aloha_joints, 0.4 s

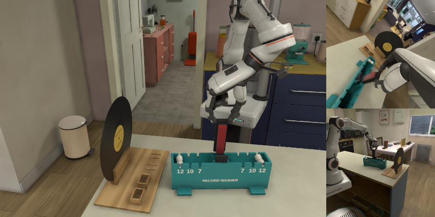R joints -28 20 84 -68 100 62, 616 147 1096, -11 -6 -99, 50 -86 0, 19, tips 21 38 177, 21 93 178, 10 64 89, -15 60 79, -31 60 72. Torso joints 511. Base. Camera 1361 368 1491, -78 -47 -43, -51 86 -2
[-0.491, 0.344, 1.474, -1.190, 1.745, 1.079, 0.14, 0.021, 0.038, 0.177, 0.021, 0.093, 0.178, 0.010, 0.064, 0.089, -0.015, 0.060, 0.079, -0.031, 0.060, 0.072, 0.511, 0.000, 0.000, 0.000]

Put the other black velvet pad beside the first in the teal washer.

[-0.486, 0.332, 1.507, -1.164, 1.692, 1.123, 0.03, 0.023, 0.067, 0.168, 0.025, 0.066, 0.169, 0.010, 0.064, 0.089, -0.015, 0.061, 0.079, -0.031, 0.059, 0.072, 0.511, 0.000, 0.000, 0.000]
